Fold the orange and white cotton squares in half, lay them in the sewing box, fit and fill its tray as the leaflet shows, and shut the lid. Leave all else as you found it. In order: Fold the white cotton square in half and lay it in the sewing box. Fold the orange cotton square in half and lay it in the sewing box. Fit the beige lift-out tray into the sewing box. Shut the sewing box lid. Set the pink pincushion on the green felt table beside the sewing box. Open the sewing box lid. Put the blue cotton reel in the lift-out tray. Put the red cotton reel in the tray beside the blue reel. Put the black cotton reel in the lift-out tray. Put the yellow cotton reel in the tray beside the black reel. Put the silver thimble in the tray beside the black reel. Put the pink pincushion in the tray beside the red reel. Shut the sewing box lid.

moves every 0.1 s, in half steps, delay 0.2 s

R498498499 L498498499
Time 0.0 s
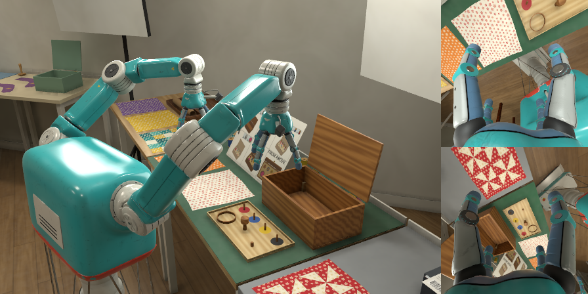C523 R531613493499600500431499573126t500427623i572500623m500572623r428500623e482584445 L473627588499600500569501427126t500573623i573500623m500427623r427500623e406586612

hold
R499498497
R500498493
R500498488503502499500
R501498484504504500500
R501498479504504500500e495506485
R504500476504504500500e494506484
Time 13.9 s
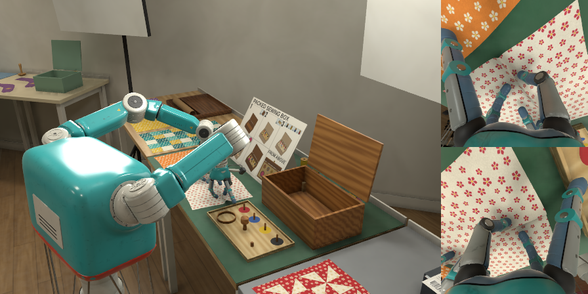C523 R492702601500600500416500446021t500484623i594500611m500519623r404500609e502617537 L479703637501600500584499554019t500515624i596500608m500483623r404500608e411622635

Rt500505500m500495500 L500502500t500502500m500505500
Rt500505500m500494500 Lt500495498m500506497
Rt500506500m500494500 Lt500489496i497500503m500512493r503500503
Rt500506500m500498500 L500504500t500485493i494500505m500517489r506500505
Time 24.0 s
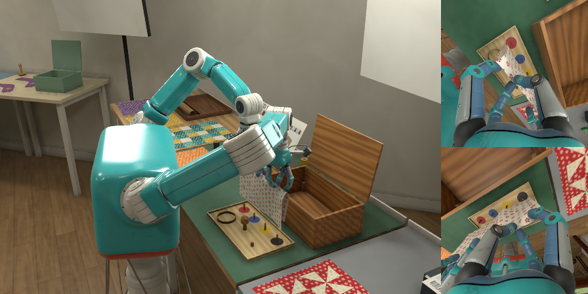C523 R537655533499600502425501434000t500497623i537500624m500510622r423500620e512594464 L518654566498600502574500567000t500507621i537500623m500494620r425500622e478578621

hold
R501498506 L501498503
R505500508500498500500 L503500507500498500500
hold
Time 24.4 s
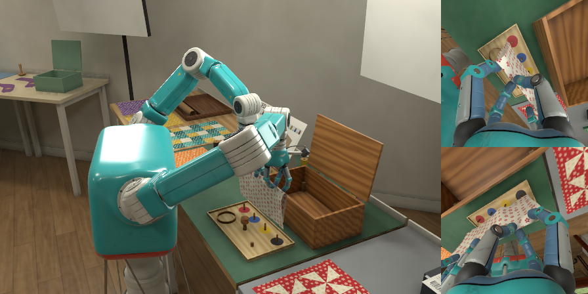C523 R536654531499600503425501434000t500497623i537500624m500510622r423500620e510594463 L517654565498600502575500566000t500507621i537500623m500494620r425500622e478578620

R493494496
R505502496501502498500 L507504500501502498500
R528518504502504497500 L532520506502504497500
R547532509503504492500 L551532509503504492500
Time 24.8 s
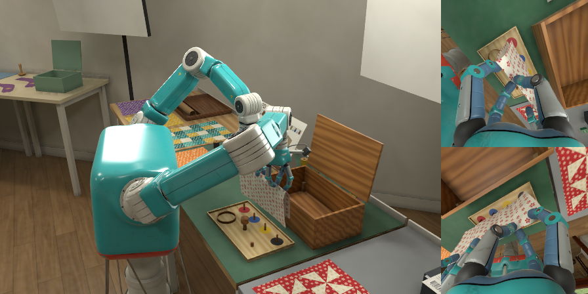C523 R537654533499600503426501433000t500497623i537500624m500510622r423500620e512594464 L518654566498600502574500568000t500507621i537500623m500494620r425500622e478578621

R558542514505504489500 L564540515505504489500
R564546515506506487500 L571546520506504487500
R567548517506506487500 L573548519506506487500
R567548517506504487500 L574548522507506485500
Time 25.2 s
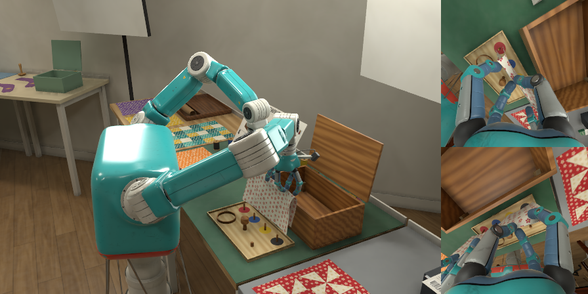C523 R546661535504600505424506435000t500497623i537500624m500510622r423500620e515598467 L528661569503600505575494566000t500507621i537500623m500494620r425500622e483583619

R566548516507504485500 L572548521507504485500
R566546516507504485500 L571548520506504487500
R567548517506504487500 L573548519506504487500
R563548517507504485500e516534527 L569548519507504485500
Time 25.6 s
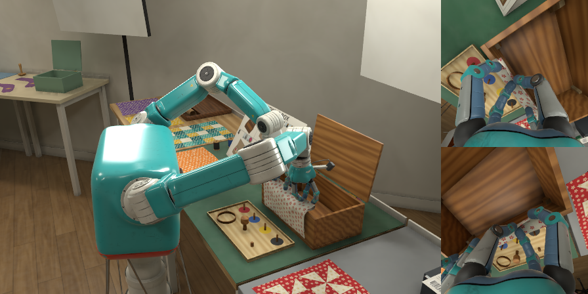C523 R562672539513599509423516439000t500497623i537500624m500510622r423500620e520606471 L545672573513599509577484562000t500507621i537500623m500494620r425500622e490592616

R552548515508504484500e512528522 L557548518506504483500
R542546513509502482500 L542546516508502481500
R533546515509500479500 L533544515509500479500
R530542512508500481500 L530542512508500481500
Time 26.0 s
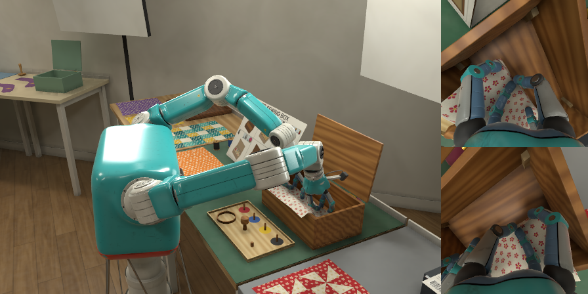C523 R576684543524596514423527442000t500497623i537500624m500510622r423500620e524613477 L560684577523596514577473558000t500507621i537500623m500494620r425500622e495602612

R529532514508500484500 L529534514507500485500
R531524515507500485500 L531522515506500487500
R531518515505500489500 L532516513506500487500
R526510512504500491500 L526512512504500491500e510526499
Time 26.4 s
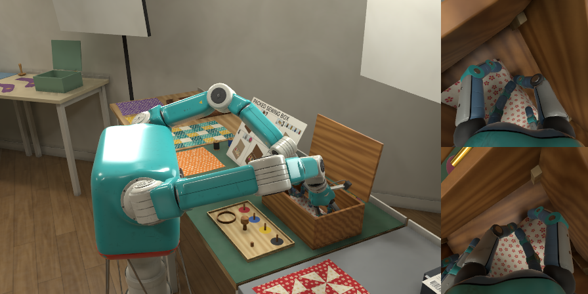C523 R583693546536591519427541444000t500497623i537500624m500510622r423500620e525619479 L568693581535592519572460556000t500507621i537500623m500494619r425500622e497608608

R513502506 L513504506e505516510
hold
L497494501501500498500
hold
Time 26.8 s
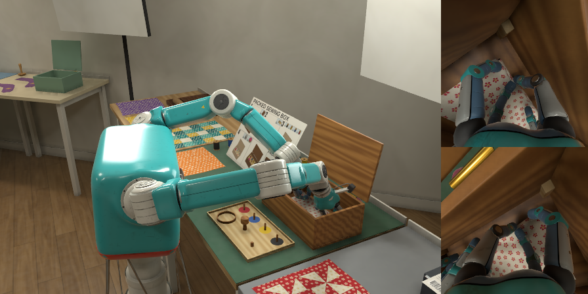C523 R589696549542588522430547446000t500497623i537500624m500510622r423500620e526623482 L573696583541589522570454555000t500507621i537500623m500494619r425500622e499613608

hold
L500498500t500506500m500496501
hold
Lt500506501
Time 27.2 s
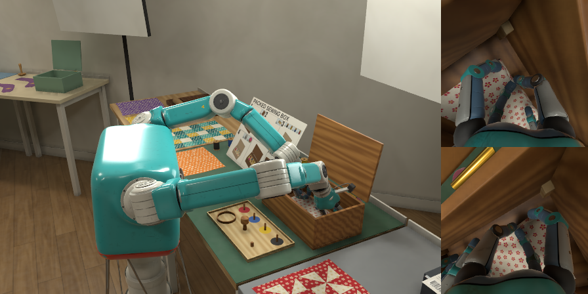C523 R589696549542588522430547446000t500497623i537500624m500510622r423500620e526623482 L573696583542588522570454555000t500507621i537500623m500494619r425500622e499612608

Lt500509502m500495501
Lt500509502m500495501
Lm500495501
Lt500504501m500494502
